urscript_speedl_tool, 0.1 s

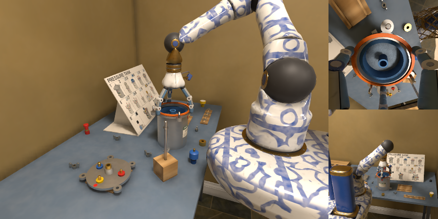R 36 288 723, 0 100 -1, 17 -1 -99, 138, tips 0 -77 147, 67 38 147, -66 38 147. Base. Camera 453, 0 38 93, 100 0 0

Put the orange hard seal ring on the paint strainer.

speedl(in_tool([0.000, 0.000, 0.000, 0.00, 0.00, 0.00]), a=5)
rq_move(6)
set_thumb([0.000, 0.000, 0.000])
set_index([0.000, 0.000, 0.000])
set_middle([-0.022, 0.001, 0.000])
set_base([0.000, 0.000, 0.00])
